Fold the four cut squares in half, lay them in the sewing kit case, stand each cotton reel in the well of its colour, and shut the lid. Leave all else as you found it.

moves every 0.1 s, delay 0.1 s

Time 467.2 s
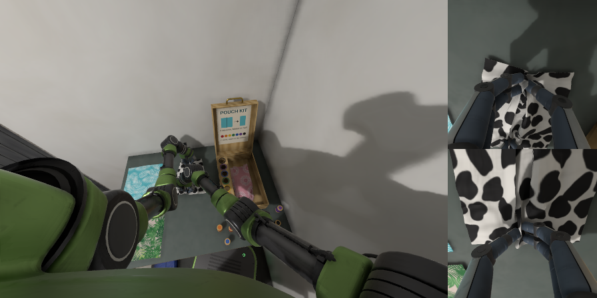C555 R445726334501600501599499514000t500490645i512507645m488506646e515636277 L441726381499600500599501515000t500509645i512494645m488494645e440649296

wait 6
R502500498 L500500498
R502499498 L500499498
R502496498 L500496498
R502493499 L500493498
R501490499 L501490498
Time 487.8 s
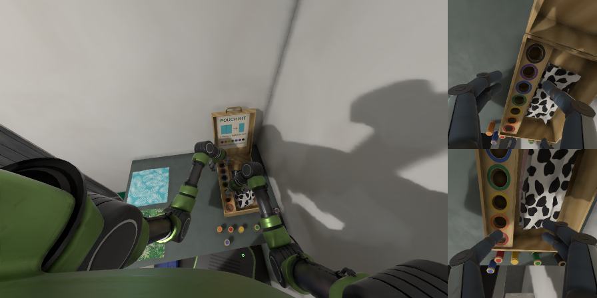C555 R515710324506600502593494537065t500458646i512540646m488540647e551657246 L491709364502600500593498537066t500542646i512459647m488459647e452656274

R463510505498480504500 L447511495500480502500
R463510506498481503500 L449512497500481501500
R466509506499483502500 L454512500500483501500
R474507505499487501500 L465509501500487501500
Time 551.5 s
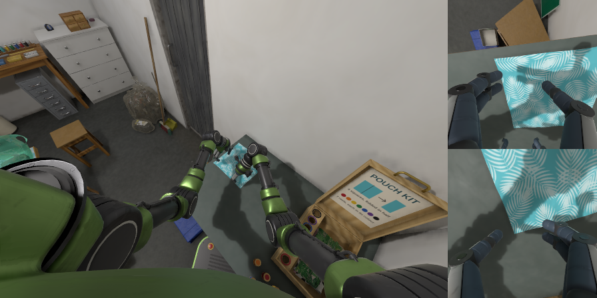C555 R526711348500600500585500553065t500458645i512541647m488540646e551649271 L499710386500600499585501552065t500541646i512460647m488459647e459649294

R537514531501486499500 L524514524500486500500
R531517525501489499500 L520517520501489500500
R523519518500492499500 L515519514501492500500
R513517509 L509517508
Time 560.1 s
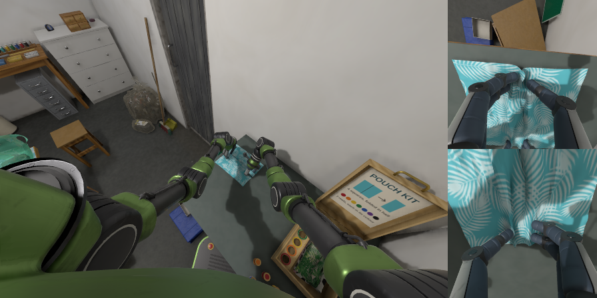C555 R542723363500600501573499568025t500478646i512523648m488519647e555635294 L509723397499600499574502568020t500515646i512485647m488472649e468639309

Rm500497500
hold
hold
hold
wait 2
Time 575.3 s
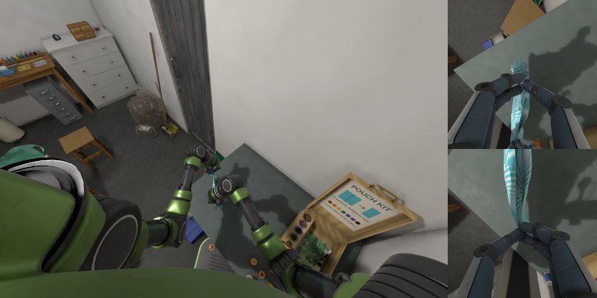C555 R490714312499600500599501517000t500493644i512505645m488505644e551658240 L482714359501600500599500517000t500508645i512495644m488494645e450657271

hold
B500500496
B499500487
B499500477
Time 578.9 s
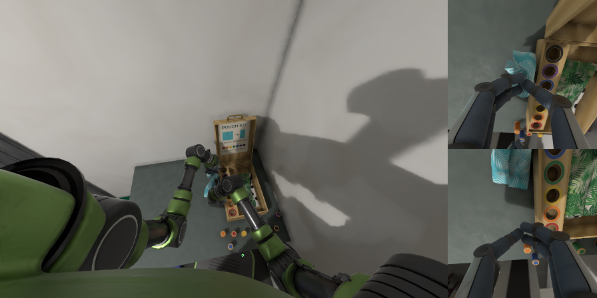C555 R490713312499600500599501517000t500493644i512505644m488505644e551658240 L482714359501600500599500517000t500508644i512495644m488494645e450657271

hold
hold
R503499498t500491501i500510502m500510502 L500497499
R506499498t500482501i500518502m500518502 L499493499
R512499497t500475501i500525502m500525502 L497486498
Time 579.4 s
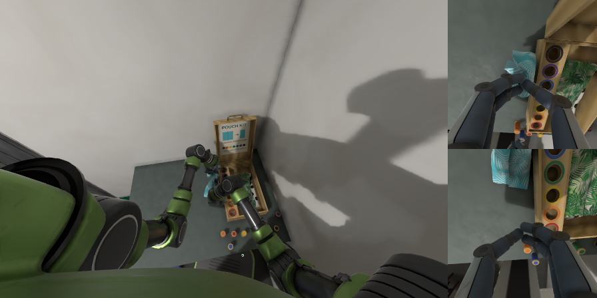C555 R490713312499600500599501517000t500492644i512507645m488506645e551658240 L482713359501600500599500517000t500508644i512495644m488494645e450657271

R518498496t500480501i500520501m500521501 L495480497
R524497495t500488500i500513500m500513500 L493475497
R529497494 L492471496500501501500
R532498493 L490469496
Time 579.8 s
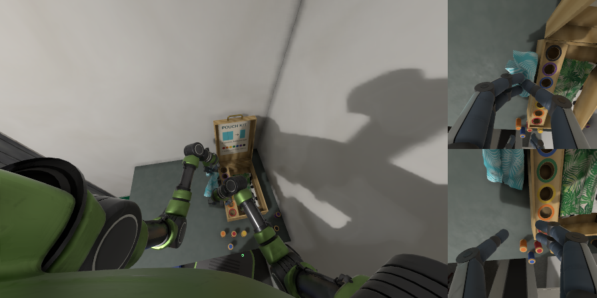C555 R495713311499600500599501517047t500467646i512531647m488531647e553658237 L480708358501600500598499517000t500508644i512495644m488494645e450657270

R533497493500501499500 L489468494
R532498492 L488469492
R531498492 L488471488
R529498492 L489474483
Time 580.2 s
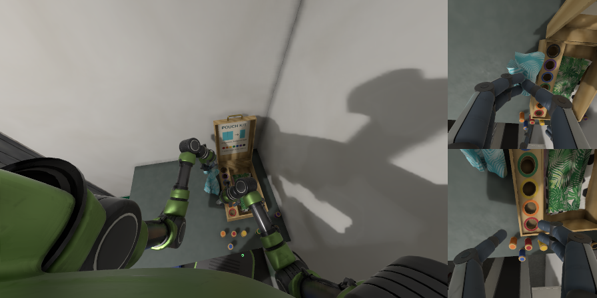C555 R506712309500600500599500516050t500466645i512533647m488533646e555658232 L477698357500600500599500516000t500508644i512495644m488494645e449657270

R527498493 L490476478
R524499494 L491479474
R521499495 L492482472
R519499495 L492485470
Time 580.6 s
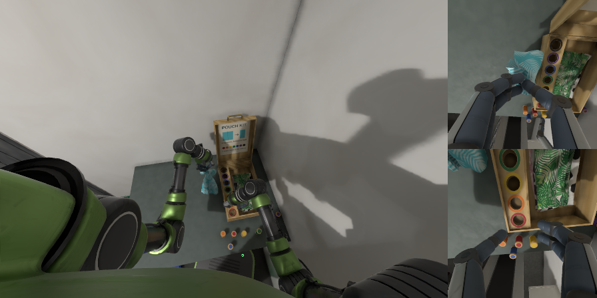C555 R515712307500600500599500516050t500466645i512533647m488533646e557658227 L473690351500600500599500516000t500508644i512495644m488494645e448658265

R517499495 L493488469
R514499496 L493492467
R511499497 L494495467
R509500497 L494497466
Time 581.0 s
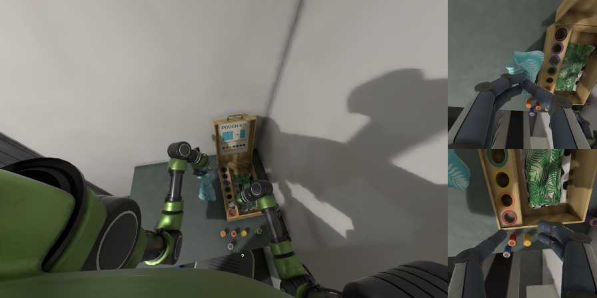C555 R521712306500600500599500516050t500466645i512533647m488533646e557658225 L471686343500600500599500516000t500508644i512495644m488494645e448658257

R508500497 L495498466
R507500498 L496498465
R505499498 L497499465
R504500498 L498499465
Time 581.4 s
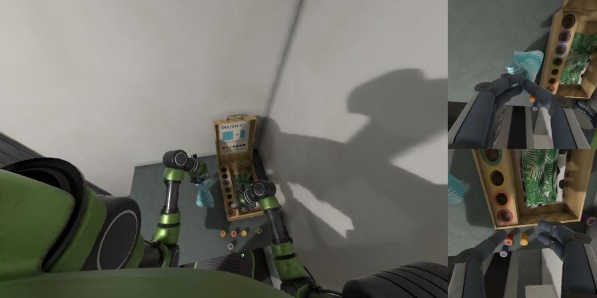C555 R524712306500600500599500516050t500466645i512533647m488533646e557658224 L469685332500600500599500516000t500508644i512495644m488494645e447658246

R504500498 L499500466
L500502468
R502499499 L501504470
R502499499 L501505475
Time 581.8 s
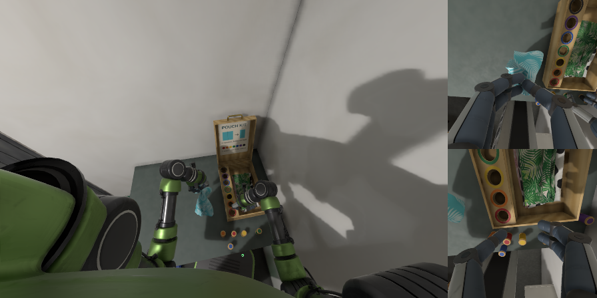C555 R525712305500600500599500516050t500466645i512533647m488533646e557658223 L468685319500600500599500516000t500508644i512495644m488494645e446656235

L501505479
L501504485
L501503490
hold
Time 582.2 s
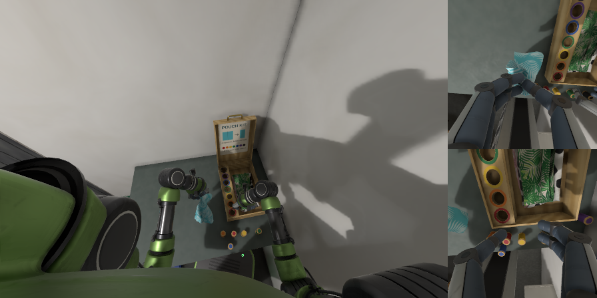C555 R526712306500600500599500516050t500466645i512533647m488533646e557658223 L469686313500600500599500516000t500508644i512495644m488494645e445654227

hold
hold
hold
hold
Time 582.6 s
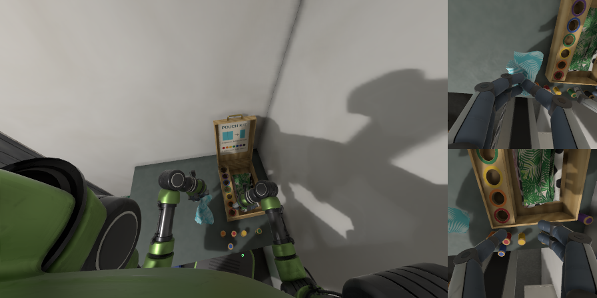C555 R526712305500600500599500516050t500466645i512533647m488533646e557658223 L469687311500600500599500516000t500508644i512495644m488494645e445653225

hold
hold
hold
hold
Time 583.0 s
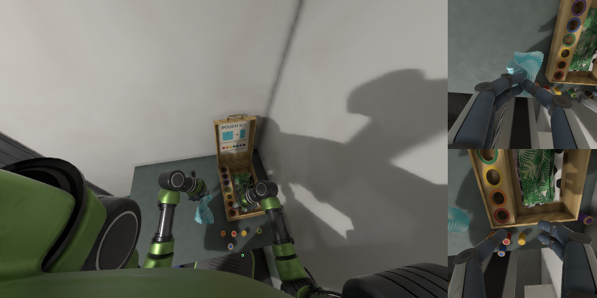C555 R526712305500600500599500516050t500466645i512533647m488533646e557658223 L469687311500600500599500516000t500508644i512495644m488494645e445653225

hold
L500501501
L499504503
L498508508
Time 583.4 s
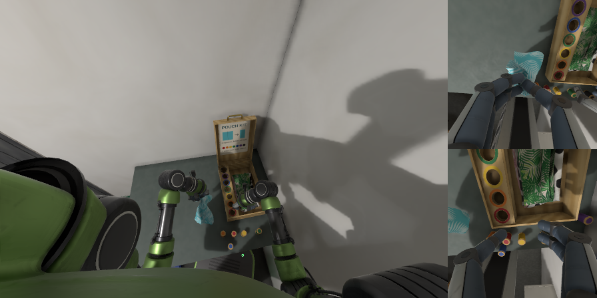C555 R526712305500600500599500516050t500466645i512533647m488533646e557658223 L469687311500600500599500516000t500508644i512495644m488494645e445653225

L497512513
L497516519
L496519522
L496520523
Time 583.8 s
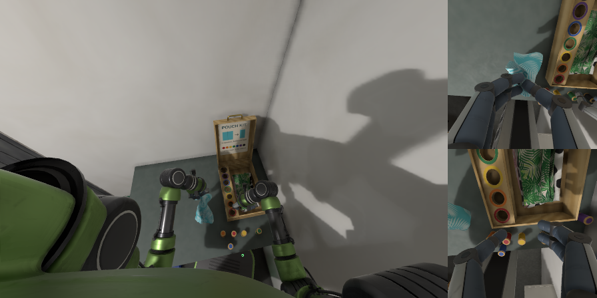C555 R526712306500600500599500516050t500466645i512533647m488533646e557658223 L468691315500600500599500516000t500508644i512495644m488494645e446654229

L496521523
L496521522
L496522522
L496522522
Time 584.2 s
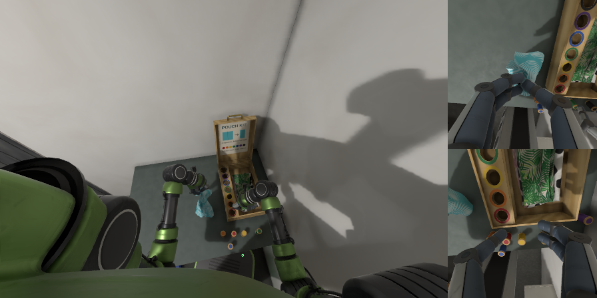C555 R526712305500600500599500516050t500466645i512533647m488533646e557658223 L467698323500600499599500516000t500508644i512495644m488494645e447656235

L496522522
L496522522
L496522522
L496522522
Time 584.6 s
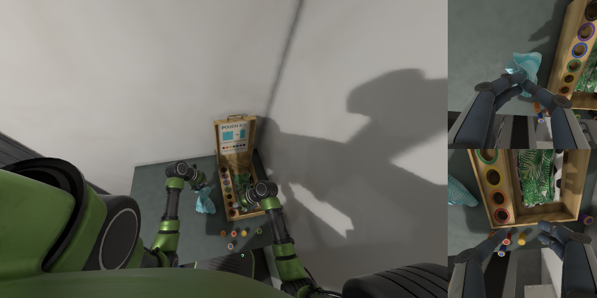C555 R526712305500600500599500516050t500466645i512533647m488533646e557658223 L466705330500600499599500516000t500508644i512495644m488494645e447657242

L496522522
L496522522
L496522522
L496522522
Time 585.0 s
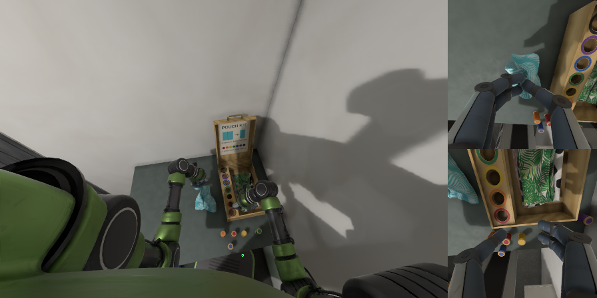C555 R526712305500600500599500516050t500466645i512533647m488533646e557658223 L464712337500600499599500516000t500508644i512495644m488494645e448658249

L496522522
L496521523
L496521522
L496521522
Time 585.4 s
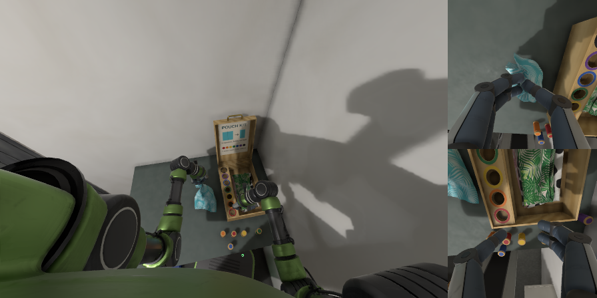C555 R526712305500600500599500516050t500466645i512533647m488533646e557658223 L463721346500600499599500516000t500508644i512495644m488494645e447658257

L496521522
L496521523
L496521523
L496521523
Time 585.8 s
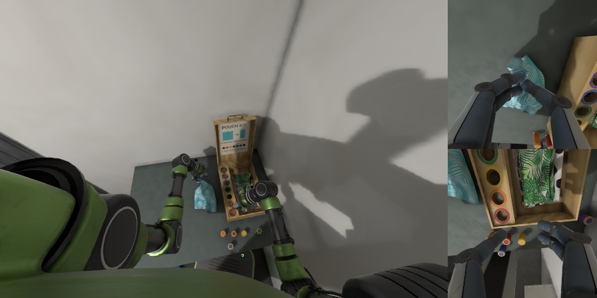C555 R526712305500600500599500516050t500466645i512533647m488533646e557658223 L462727353500600499599500516000t500508644i512495644m488494645e447658266

L497521523
L497521523
L496521523
L496519521
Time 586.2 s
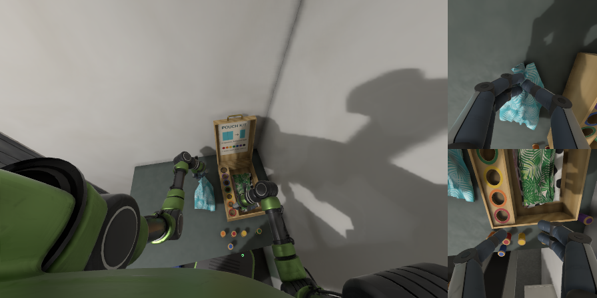C555 R526712305500600500599500516050t500466645i512533647m488533646e557658223 L461736362500600499599500516000t500508644i512495644m488494645e447656276

L496517519
L498512514
L499508509
hold
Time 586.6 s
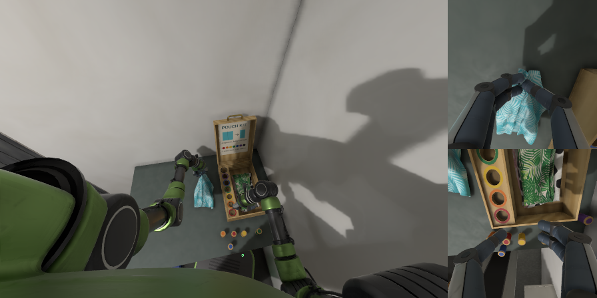C555 R526712305500600500599500516050t500466645i512533647m488533646e557658223 L459742368500600499599500516000t500508644i512495644m488494645e446653286

L500501501
hold
hold
hold
R496500500t500508500i500492500m500492500
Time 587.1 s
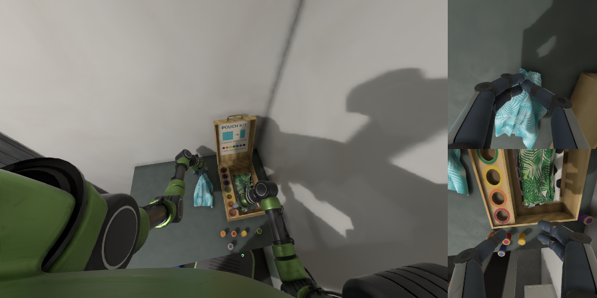C555 R526712305500600500599500516050t500466645i512533647m488533646e557658223 L459743370500600500599500516000t500508644i512495644m488494645e446653288

R491500502t500512500i500488500m500488500
R481501506t500512500i500488500m500488500
R471503510t500512500i500488500m500488500
R462505513t500504499i500497499m500498499
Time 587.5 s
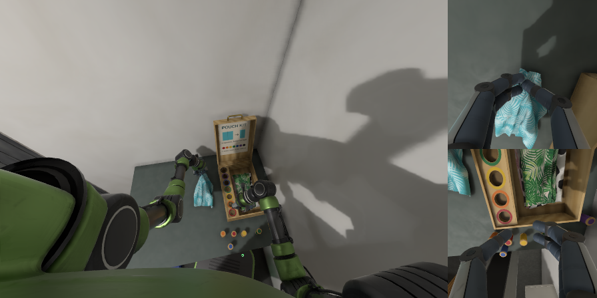C555 R523712306500600500599500516031t500476646i512524647m488523647e557658224 L459743370500600500599500516000t500508644i512495644m488494645e446653288

R455506516t500513495i500490497m500490497
R452508517t500503500i500498500m500498500
R450509517t500511497i500491498m500491498
R451511516t500498503i500500502m500501502
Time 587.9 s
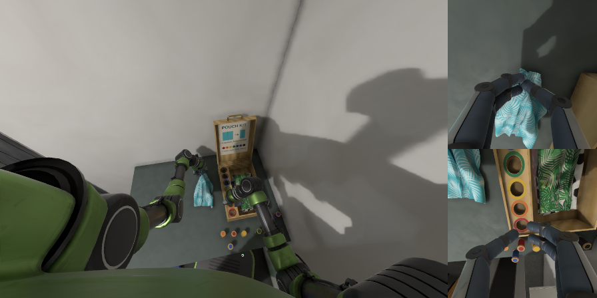C555 R509714311501600500599499516011t500487643i512515645m488515645e555658233 L459743370500600500599500516000t500508644i512495644m488494645e446653288

R451512515t500504499i500496499m500496499
R451513515t500512494i500490496m500490496
R451514515t500497501i500501501m500501501 L500499499
R452516514m500504502
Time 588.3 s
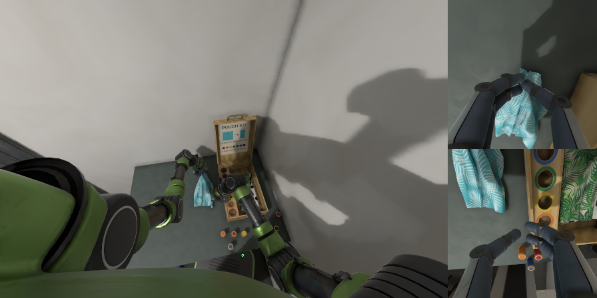C555 R493718317501600499599499516001t500492642i512510644m488510644e549657243 L459743370500600500599500516000t500508644i512495644m488494645e446653288

R453518514m500506503
R455522513
R458526512
R466529508
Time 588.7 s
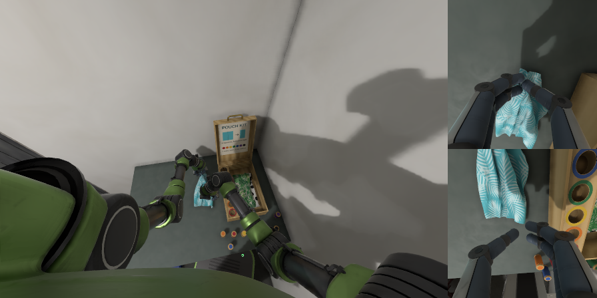C555 R479723321501600499599499516010t500486645i512513647m488513646e541655254 L459743370500600500599500516000t500508644i512495644m488494645e446653288

R475531505
R485526503501500500500
R492519501
R496510500
